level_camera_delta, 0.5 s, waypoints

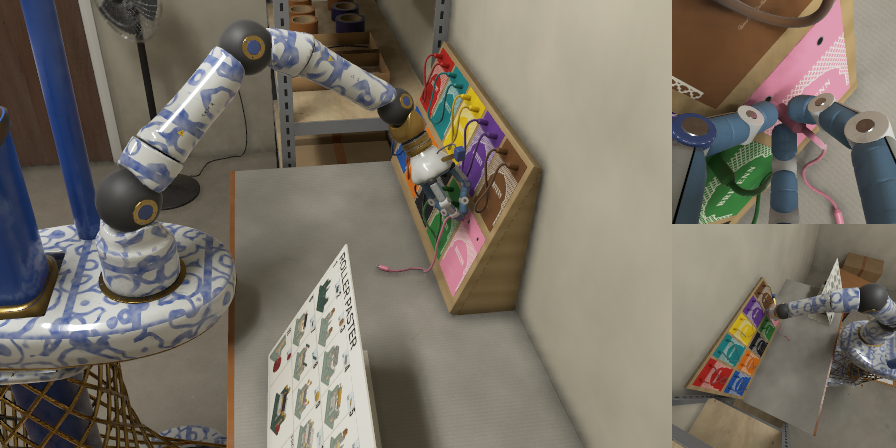R 244 779 1157, 51 79 -34, -85 39 -36, 8, tips 0 -14 146, 14 3 147, -7 4 146. Base. Camera 963, 0 57 82, 100 1 0

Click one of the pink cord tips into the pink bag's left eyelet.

R506506500500500499492t500500500i486499494m514499493 B500500500
